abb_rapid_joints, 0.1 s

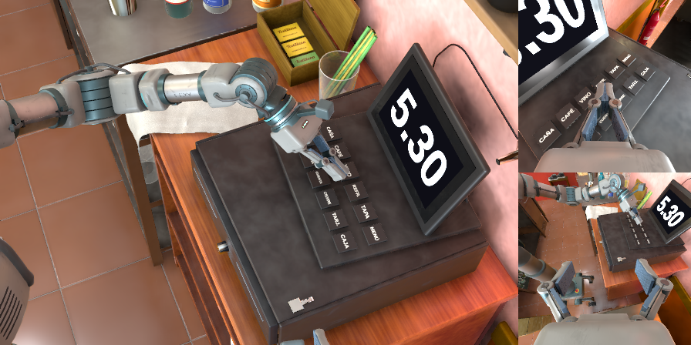R joints 47 57 -12 109 -59 85 -36, 426 -227 356, 11 88 -47, 99 -11 1, 96. L joints 53 30 -39 86 -112 62 -18, 659 110 166, 52 -61 -60, -77 -64 -1, 0. Torso joints 501. Camera 299 -549 1246, 17 54 -83, 95 -31 0
T_ROB_R: MoveAbsJ [47.1,56.5,-12.0,109.4,-58.9,85.2,-35.5], vmax, fine, tool0;
T_ROB_R: g_MoveTo 96.0;
T_ROB_L: MoveAbsJ [53.2,30.5,-39.4,86.1,-112.0,61.6,-17.6], vmax, fine, tool0;
T_ROB_L: g_MoveTo 0.0;
Set_torso [500.5];

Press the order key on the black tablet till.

T_ROB_R: MoveAbsJ [46.9,56.6,-12.0,109.3,-58.9,85.3,-35.7], vmax, fine, tool0;
T_ROB_L: MoveAbsJ [49.2,36.0,-35.8,90.5,-110.0,62.4,-18.3], vmax, fine, tool0;
